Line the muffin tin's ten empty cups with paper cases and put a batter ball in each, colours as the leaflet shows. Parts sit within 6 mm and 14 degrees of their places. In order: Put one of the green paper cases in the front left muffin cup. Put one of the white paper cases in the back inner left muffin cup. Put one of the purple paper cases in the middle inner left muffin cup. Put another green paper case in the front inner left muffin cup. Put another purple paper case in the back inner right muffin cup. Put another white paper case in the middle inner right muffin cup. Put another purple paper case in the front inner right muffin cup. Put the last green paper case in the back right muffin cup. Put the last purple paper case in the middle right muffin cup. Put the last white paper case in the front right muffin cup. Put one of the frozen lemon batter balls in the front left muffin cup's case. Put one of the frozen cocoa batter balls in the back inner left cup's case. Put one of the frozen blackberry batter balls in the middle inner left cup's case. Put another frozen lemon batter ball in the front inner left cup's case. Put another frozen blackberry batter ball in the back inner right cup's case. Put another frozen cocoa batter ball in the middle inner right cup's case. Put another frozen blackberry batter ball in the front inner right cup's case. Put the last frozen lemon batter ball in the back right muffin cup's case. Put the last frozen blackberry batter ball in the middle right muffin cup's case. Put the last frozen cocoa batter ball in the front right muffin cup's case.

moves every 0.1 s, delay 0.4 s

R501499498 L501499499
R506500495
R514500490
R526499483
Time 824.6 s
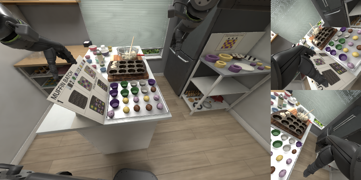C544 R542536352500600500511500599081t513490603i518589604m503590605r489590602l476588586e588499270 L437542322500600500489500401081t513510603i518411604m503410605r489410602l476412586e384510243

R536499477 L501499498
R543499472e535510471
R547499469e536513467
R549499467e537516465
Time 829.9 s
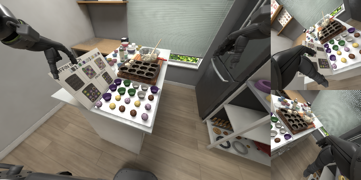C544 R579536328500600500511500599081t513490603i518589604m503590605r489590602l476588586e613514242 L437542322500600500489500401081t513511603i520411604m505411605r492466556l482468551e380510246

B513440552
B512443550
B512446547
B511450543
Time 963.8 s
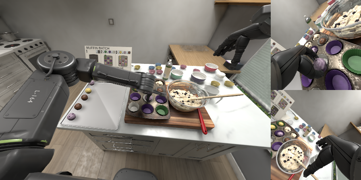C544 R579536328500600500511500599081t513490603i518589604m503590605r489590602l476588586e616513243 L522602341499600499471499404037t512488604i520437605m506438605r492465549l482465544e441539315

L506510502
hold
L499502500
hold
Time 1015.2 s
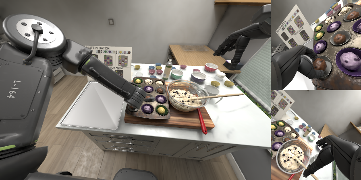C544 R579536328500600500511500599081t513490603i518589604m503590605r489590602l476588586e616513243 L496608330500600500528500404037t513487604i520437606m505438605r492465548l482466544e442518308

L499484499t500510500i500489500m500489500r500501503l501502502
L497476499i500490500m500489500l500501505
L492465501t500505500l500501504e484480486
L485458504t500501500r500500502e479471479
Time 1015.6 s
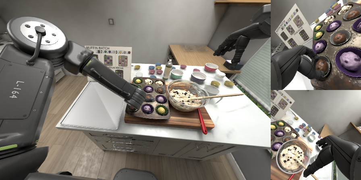C544 R579536328500600500511500599081t513490603i518589604m503590605r489590602l476588586e616513243 L496609331500600500528500404041t513489604i520435606m505436606r492465548l482466544e442519309

L471457509e466472475
L457461514r500500502l501500501e453480474
L449472517r500500502e447492476
L448482517e450501479
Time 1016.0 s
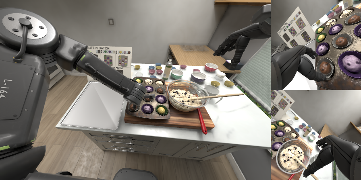C544 R579536328500600500511500599081t513490603i518589604m503590605r489590602l476588586e616513243 L495602331500600500528500404062t513498605i520424606m505424606r492466551l482467548e439515306

L454490515r500500502e459505483
L464493512
L476496507
L485497504
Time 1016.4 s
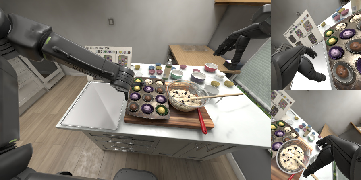C544 R579536328500600500511500599081t513490603i518589604m503590605r489590602l476588586e616513244 L483589336500600500528500404062t512498605i520424606m505423606r492466553l482467549e424507298

hold
hold
hold
hold
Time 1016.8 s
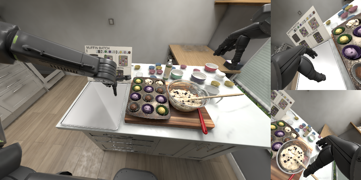C544 R579536328500600500511500599081t513490603i518589604m503590605r489590602l476588586e617513243 L470586340500600500527500404062t512498605i520424606m505423606r492466555l482467550e412509292

hold
hold
hold
hold
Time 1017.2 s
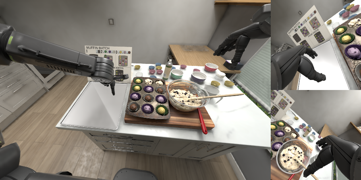C544 R579536328500600500511500599081t513490603i518589604m503590605r489590602l476588586e616513243 L468585341500600500528500404062t512498605i520424606m505423606r492466555l482467550e411509291

hold
hold
hold
hold
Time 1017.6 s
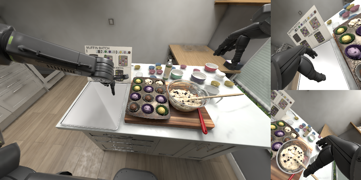C544 R579536328500600500511500599081t513490603i518589604m503590605r489590602l476588586e616513243 L468585341500600500528500404062t512498605i520424606m505423606r492466555l482467550e411509291

hold
hold
hold
hold
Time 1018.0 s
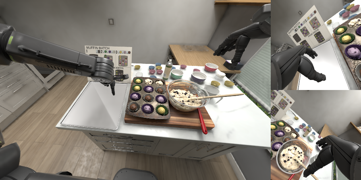C544 R579536328500600500511500599081t513490603i518589604m503590605r489590602l476588586e616513243 L468585341500600500528500404062t512498605i520424606m505423606r492466555l482467550e411509291

done
